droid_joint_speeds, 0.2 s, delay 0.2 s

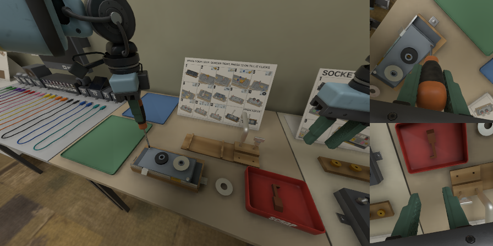R joints 138 67 -74 121 -68 112 -101, 393 -322 209, 0 0 -100, 34 94 0, 32. L joints 163 23 -117 91 -53 82 155, 515 110 211, 1 0 -100, 99 15 1, 29. Torso joints 330. Base. Camera 223 -5 419, 76 -4 -65, -5 -100 0

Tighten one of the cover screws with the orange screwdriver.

[0.00, 0.00, 0.00, 0.00, 0.00, 0.00, 0.00, 0.71, -0.36, 0.12, 0.51, 0.02, -0.34, 0.30, -1.89, 1.00, 0.001, 0.000, 0.000, 0.00]
